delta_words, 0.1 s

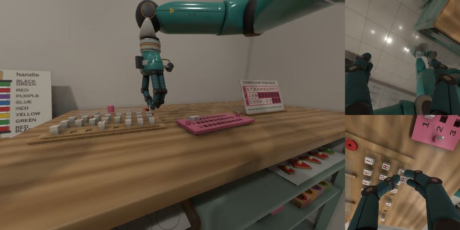R -64 54 368, 0 100 -1, 67 0 -74, 11, tips 0 -14 145, 12 12 145, -12 16 146. L -368 -122 -198, 0 100 0, 70 0 72, 126, tips 0 75 145, 12 -74 147, -12 -74 147. Base. Head -46 14. Camera 135, 0 24 97, 100 0 0

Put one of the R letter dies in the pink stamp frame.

R right 53 down 1 away 17 ccw 1 close 11t500503499i500500500m500494498 L tipaway 0
